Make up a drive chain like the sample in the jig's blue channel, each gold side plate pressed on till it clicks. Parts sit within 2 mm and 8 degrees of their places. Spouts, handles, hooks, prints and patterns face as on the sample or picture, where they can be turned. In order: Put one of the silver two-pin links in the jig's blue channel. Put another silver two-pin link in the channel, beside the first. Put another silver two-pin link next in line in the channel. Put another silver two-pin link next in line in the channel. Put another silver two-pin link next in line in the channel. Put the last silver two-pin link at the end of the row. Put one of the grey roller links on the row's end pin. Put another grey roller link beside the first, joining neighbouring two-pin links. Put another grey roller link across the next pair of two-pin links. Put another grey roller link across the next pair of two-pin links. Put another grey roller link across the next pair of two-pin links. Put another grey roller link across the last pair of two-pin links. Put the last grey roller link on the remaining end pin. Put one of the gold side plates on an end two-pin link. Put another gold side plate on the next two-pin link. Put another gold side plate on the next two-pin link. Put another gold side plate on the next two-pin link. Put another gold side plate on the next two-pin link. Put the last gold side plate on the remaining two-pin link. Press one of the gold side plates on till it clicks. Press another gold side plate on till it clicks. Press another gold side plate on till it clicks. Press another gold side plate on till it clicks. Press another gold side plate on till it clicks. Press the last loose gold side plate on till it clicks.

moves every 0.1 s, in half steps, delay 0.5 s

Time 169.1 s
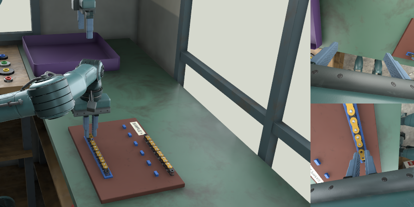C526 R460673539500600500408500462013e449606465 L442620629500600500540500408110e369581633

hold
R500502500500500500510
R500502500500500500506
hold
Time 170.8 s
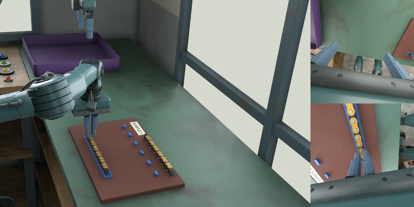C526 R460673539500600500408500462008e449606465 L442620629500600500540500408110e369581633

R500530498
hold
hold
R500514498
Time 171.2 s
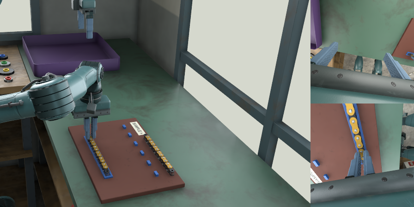C526 R460674539500600500408500462008e449607465 L442620629500600500540500408110e369581633

R500502498
R500494500
R501488496e495488497
R512488473
R521494450
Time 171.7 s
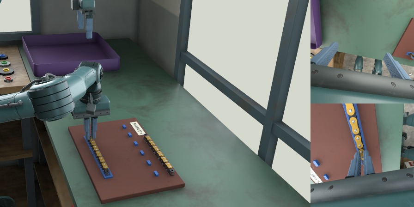C526 R460675539501600501408501462008e449607465 L442620629500600500540500408110e369581633

R517504459
R507512484
R500518498
R500522500
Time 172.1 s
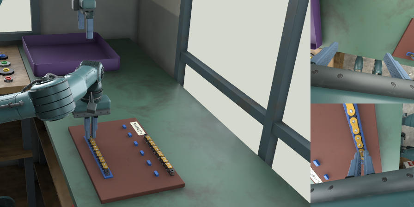C526 R460673538500600500408500462008e448606463 L442620629500600500540500408110e369581633

R500526500
R500534498
R500534498
hold
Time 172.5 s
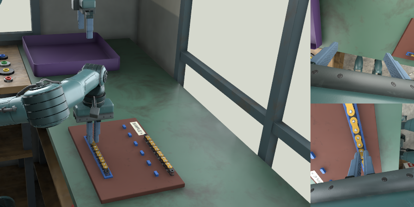C526 R463674531500600500408500462008e447608458 L442620629500600500540500408110e369581633

hold
R500516498
R500502498
R500494500
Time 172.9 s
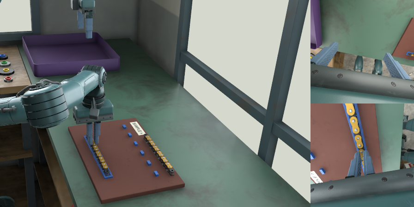C526 R463675532501600501408501462008e448608458 L442620629500600500540500408110e369581633

R501488496
R510488473
R521494450e484504457
R517504459
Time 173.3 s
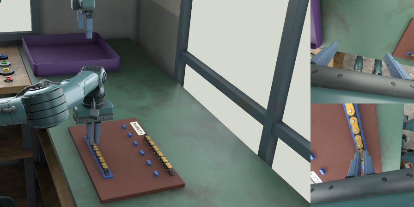C526 R463675532501600500408501462008e448609458 L442620629500600500540500408110e369581633

R507512484
R500520500
R500522500
R500526500
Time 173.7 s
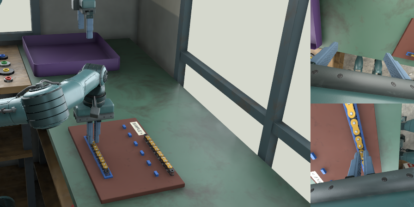C526 R464673528500600500408500462008e446609453 L442620629500600500540500408110e369581633

R500534500
hold
hold
hold
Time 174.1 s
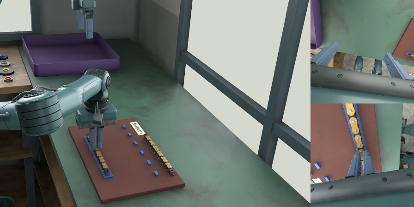C526 R466674524500600500408500462008e445610452 L442620629500600500540500408110e369581633

R500516500
R500502500
R500494500
R501488496
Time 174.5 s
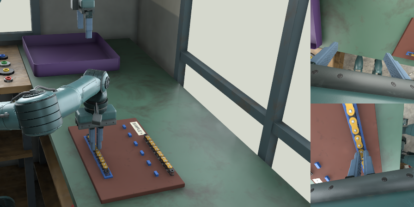C526 R466675524501600500408501462008e445610452 L442620629500600500540500408110e369581633

R512488473
R521494450
R517504459
R507512484
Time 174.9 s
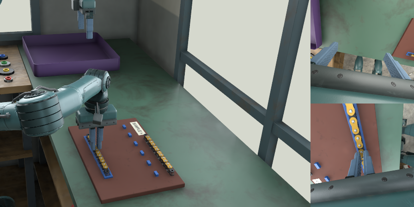C526 R466674524500600500408500462008e446610452 L442620629500600500540500408110e369581633

R500520500e500500500
R500522500
R500526500
R500534498
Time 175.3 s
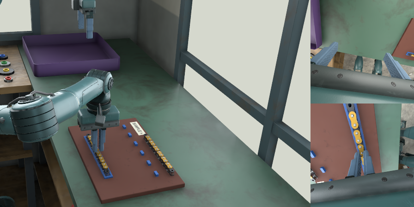C526 R469673517500600500408500462008e444611448 L442620629500600500540500408110e369581633

hold
hold
hold
hold
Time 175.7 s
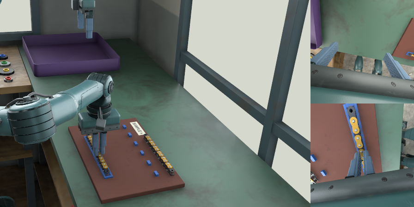C526 R469674517501600500408501462008e443612446 L442620629500600500540500408110e369581633

R500516498
R500502498
R500494500
R501488496
R510488473
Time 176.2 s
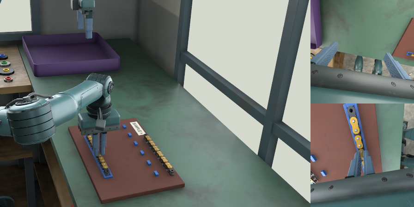C526 R469675517501600500408501462008e443612446 L442620629500600500540500408110e369581633

R521494450
R517504459
R506512482
R500520498500498500500
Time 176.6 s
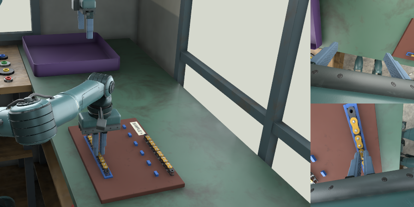C526 R469674517500600500408500462008e443612446 L442620629500600500540500408110e369581633

R500522500
R500526500
R500534500e503502503
hold
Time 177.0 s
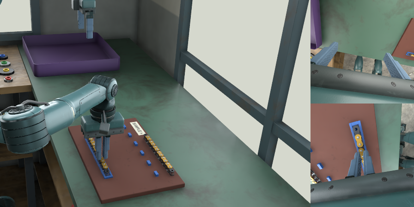C526 R472673509500600500408500462008e440614441 L442620629500600500540500408110e369581633

hold
R500534500
hold
R500530500
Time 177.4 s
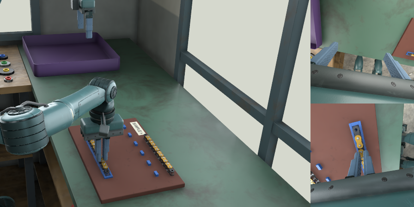C526 R472674509501600501408501461008e440615441 L442619629500600500540500408110e369581633

R500516500
R500502500
R500494500
R501488496
R512488473
R521494450
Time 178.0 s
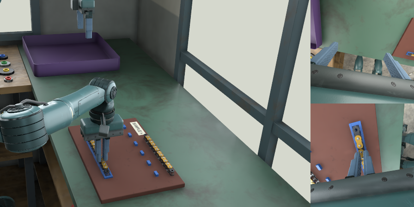C526 R472675509501600500408501461008e440614441 L442620629500600500540500408110e369581633

R517506459
R507512484
R500518500
R500522500
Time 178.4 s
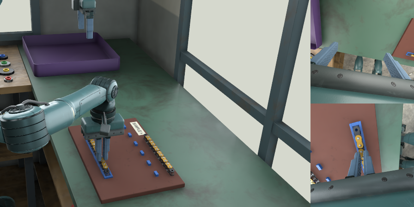C526 R473673509500600500408500461008e440614441 L442620629500600500540500408110e369581633

R500528500
R500534498
R500534498
R498534499
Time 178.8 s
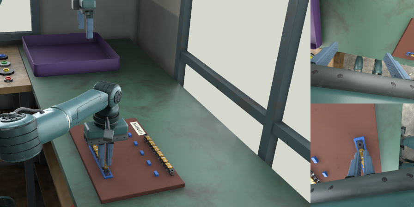C526 R476674502500600500408500461008e438616436 L442620629500600500540500408110e369581633

hold
hold
R500518498
R500502498
